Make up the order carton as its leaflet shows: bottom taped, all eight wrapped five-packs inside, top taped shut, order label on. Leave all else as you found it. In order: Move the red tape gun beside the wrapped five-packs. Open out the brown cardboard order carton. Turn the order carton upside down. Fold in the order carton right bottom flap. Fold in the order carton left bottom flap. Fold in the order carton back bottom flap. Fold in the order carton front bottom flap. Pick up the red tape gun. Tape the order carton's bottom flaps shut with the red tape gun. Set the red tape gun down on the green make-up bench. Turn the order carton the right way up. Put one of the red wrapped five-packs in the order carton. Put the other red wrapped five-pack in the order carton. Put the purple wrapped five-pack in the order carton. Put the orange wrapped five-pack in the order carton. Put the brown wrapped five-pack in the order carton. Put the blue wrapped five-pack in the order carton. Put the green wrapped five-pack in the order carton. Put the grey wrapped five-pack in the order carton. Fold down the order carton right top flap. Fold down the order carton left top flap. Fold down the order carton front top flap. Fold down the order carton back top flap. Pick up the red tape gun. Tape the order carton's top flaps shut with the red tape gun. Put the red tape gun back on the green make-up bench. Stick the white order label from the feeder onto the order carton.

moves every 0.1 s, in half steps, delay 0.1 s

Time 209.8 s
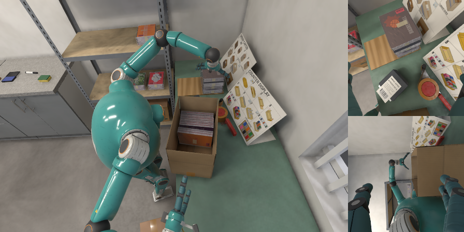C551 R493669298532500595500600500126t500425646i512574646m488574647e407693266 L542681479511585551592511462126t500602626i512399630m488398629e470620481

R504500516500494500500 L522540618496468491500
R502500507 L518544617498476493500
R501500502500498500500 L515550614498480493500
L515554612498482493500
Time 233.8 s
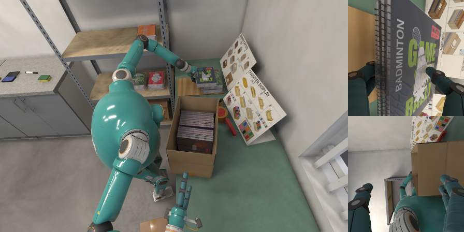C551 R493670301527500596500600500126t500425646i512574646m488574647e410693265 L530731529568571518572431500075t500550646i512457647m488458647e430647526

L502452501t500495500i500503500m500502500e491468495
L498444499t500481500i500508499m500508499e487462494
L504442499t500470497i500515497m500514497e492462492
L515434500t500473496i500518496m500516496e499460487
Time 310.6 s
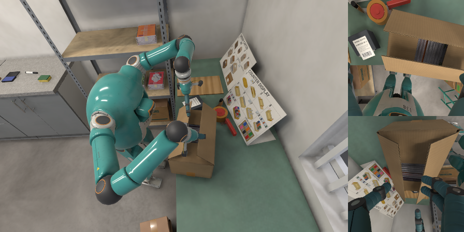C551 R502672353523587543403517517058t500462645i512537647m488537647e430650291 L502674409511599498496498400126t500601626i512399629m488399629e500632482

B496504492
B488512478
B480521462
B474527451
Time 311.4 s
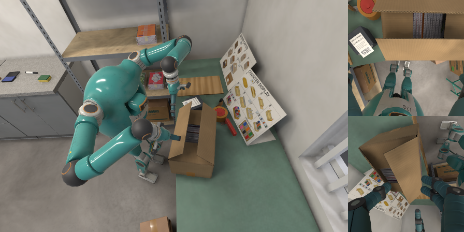C551 R476672354532587538408518536058t500462645i512537647m488537647e396650306 L487674409510599496476498403126t500601626i512399629m488399629e499631481

B491509483
hold
hold
hold
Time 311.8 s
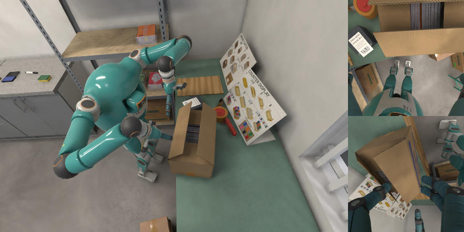C551 R470672355533587536410518540058t500462645i512537647m488537647e385650312 L484674409510599495472498404126t500601626i512399629m488399629e499631481

hold
hold
hold
hold
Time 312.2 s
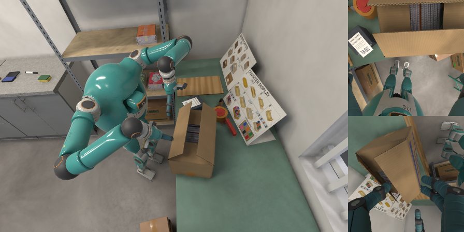C551 R470672354533587536410518540058t500462645i512537647m488537647e385650312 L484674409510599495472498404126t500601626i512399629m488399629e499631481

R501490502499492494500 L512500509500492500500t500499501i500502501m500502501
R500474507495482484500 L527500525498480501500t500490509i500511507m500511507
R501454513490468473500 L549500545498466504500t500488510i500513508m500513508
R503440517490456464500 L566500558496454505500t500488510i500513508m500513508
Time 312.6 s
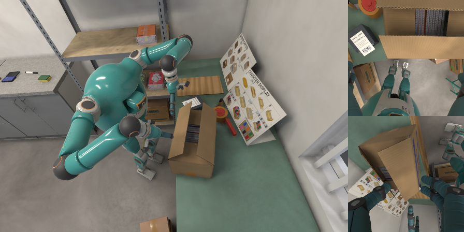C551 R470668355536585537408526531058t500462645i512537647m488537647e385650312 L488674412510599496482497402126t500597630i512404633m488404633e500632484

R504434518489450460500 L578500565496448505500t500488509i500511507m500511507
R504432521488448458500 L580500566499446506500t500489508i500512508m500512508
R504432521485448457500 L581504563499446506500t500489507i500511507m500511507
R505432520485448457500 L582510557498444504500t500495503i500504503m500504503
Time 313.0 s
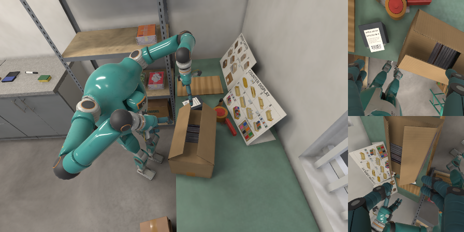C551 R471653360546576546416554493058t500462645i512537647m488537647e385649312 L504674426507600497521495402126t500583641i512418642m488418642e502634499

R504446518485454457500 L587518550498440504500t500493503i500504502m500504502
R503458517483462457500 L593526544498434504500t500500501i500502501m500503501
R502464515483466457500 L595536535499432503500t500498501i500504502m500504502
R502464515483468457500 L597540532499432503500t500498501m500503502
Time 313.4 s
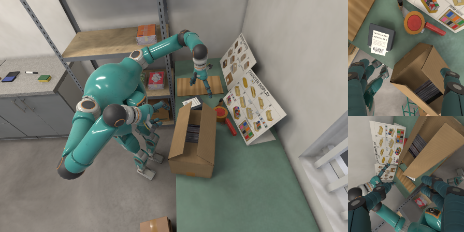C551 R472642364553567553445574462058t500462645i512537647m488537647e388651312 L523679437505600498563495423126t500578644i512423645m488424645e502637508

R502466515481468458500 L599542528498432504500t500491503i500507503m500506503
R502466515481466458500 L597542527498432504500t500498501i500501501m500501501
R504468518483466457500 L587548526500432504500t500491504i500507503m500507503
R504470518482466455500 L575558522499436503500t500503499i500498499m500499499
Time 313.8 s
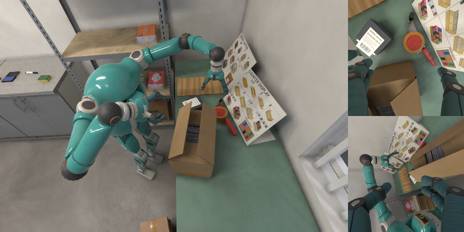C551 R473633368559555559487579440058t500462645i512537647m488537647e390654312 L546690445502600500595498470126t500572646i512427647m488428647e504643505

R504476518477470451500 L553562514498450501500i500499499e506522487
R503480517474474446500 L531566509498464501500i500497499
R502482518473474444500 L515570505500472500500
R503486520473474444500 L506580501501474502500m500499500
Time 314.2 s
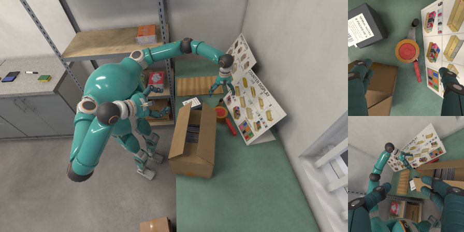C551 R474628371564544563525566429058t500462645i512537647m488537647e392658313 L554702447501600499600499499126t500575645i512426647m488427646e505647504

R505488520473476444500 L501580497501474502500
R506488517474478446500 L502576499500474500500
R503490512479482459500 L500558500500480500500
R501494509486488473500 L500536500498488501500
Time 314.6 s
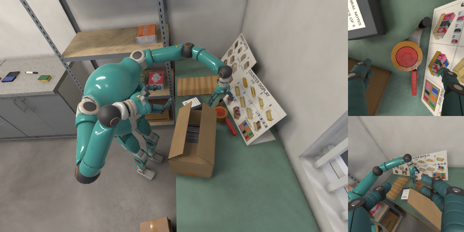C551 R475625375568530567558534426058t500462645i512537647m488537647e395666313 L555719447500600500598500518126t500575645i512426647m488426646e506655503

R500496504494494487500 L500516500
R501500502
hold
L500500500
L500502500t500498500
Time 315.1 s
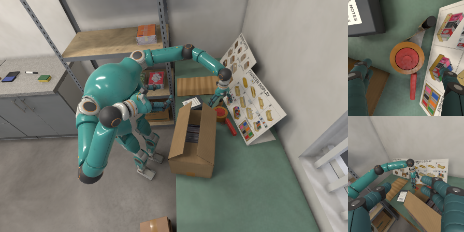C551 R475624376567527569564526427058t500462645i512537647m488537647e397669314 L555722447500600500598500521126t500575645i512426647m488426647e506657504

L502514499500498500500t500494502i500503501m500504501
L503528498t500498500i500502500m500502500
R500500500 L505552497500496500500t500495502i500505501m500505501
L509570495500494500500t500501499i500500499m500499499
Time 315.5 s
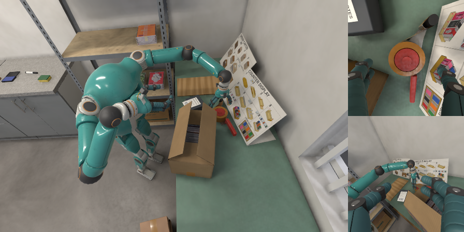C551 R475624376567527569564526427058t500462645i512537647m488537647e397669314 L555726447500600500597500522126t500572646i512428647m488429647e506659503

L507572496
L503560498500498500500i500498499
L502550499m500499500
L500542500t500501500
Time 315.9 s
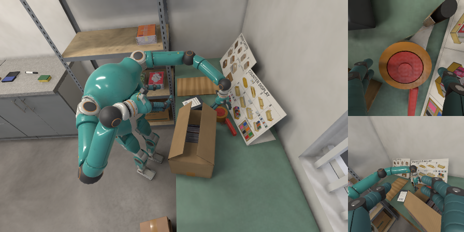C551 R475624376567527569564526427058t500462645i512537647m488537647e397669314 L556741447499600500597501525126t500572645i512428647m488428646e506666500

L499530498
L500520500
hold
L500502500
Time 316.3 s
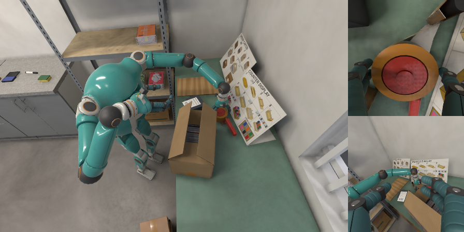C551 R475624376567527569564526427058t500462645i512537647m488537647e397669314 L556747446500600500597500525126t500573645i512428647m488428647e506670498

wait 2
Lt500495500i500504500m500504500
Lt500488500i500512500m500512500
Lt500488500i500512500m500512500
Lt500490500i500511500m500511500
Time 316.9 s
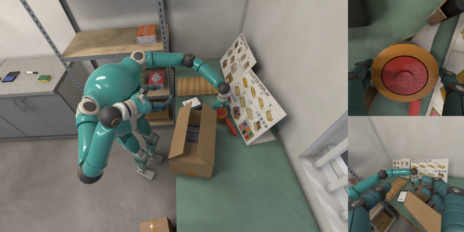C551 R475624376567527569564526427058t500462645i512537647m488537647e397669314 L556747446500600500597500525119t500568646i512433647m488433647e506670499

Lt500494500i500506500m500511500
Lt500498500i500501500m500506500
Lt500495502i500507501m500506501
Lt500482503i500516501m500513501
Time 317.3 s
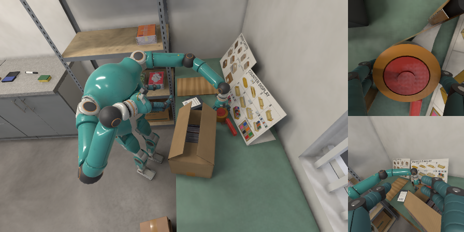C551 R475624376567527569564526427058t500462645i512537647m488537647e397669314 L556747446500600500597500525103t500561645i512441647m488442647e506670499

Lt500472502i500523501m500521501
hold
Lt500471499i500526500m500526500
Li500527500
hold
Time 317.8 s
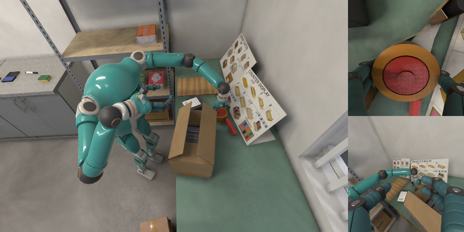C551 R475624376567527569564526427058t500462645i512537647m488537647e397669314 L556747446500600500597500525100t500559647i512442647m488442647e506670499

L500498500
Rt500504500i500497500m500497500 L499482498
R501500502t500501500i500498500m500499500 L497460499
R503500505t500505500i500496500m500496500 L499424498
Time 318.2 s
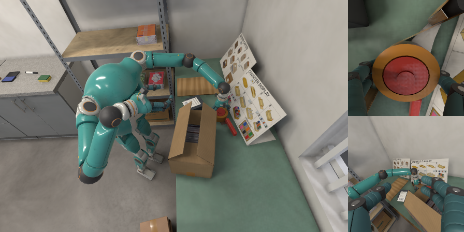C551 R475625376567527569564526427057t500463645i512537647m488536647e397669314 L556746447499600500597501525100t500559646i512442647m488442647e506670499

R504502507t500499500i500499500m500501500 L500398500
R503504505m500501500 L509386499497510502500
R504504502i500501500m500501500 L515388498494520506500
R504502502 L523388495491524508500
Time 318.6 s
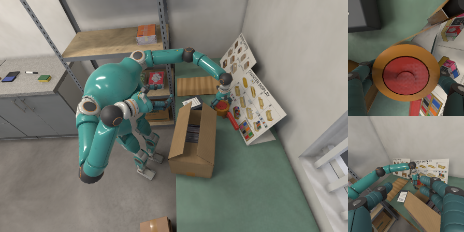C551 R476625377567527569564526427053t500464645i512535647m488535647e398669314 L557726446499600499597501522100t500559646i512442647m488442647e506660501

R504500502 L526390493491526508500
R502502503 L517388494489528509500
R502502503 L500390496486530508500
L471398499478526514500
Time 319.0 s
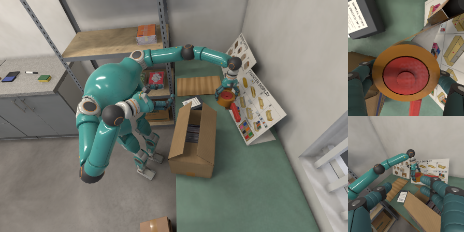C551 R477625378567527569564526427055t500464645i512535647m488535647e398669314 L561702445491599493600509503100t500559646i512442647m488442647e506651492

R502500503 L445410503468520520500
L428420509464516522500
R503500505 L417426511464516522500
R502500503 L414430509465516524500
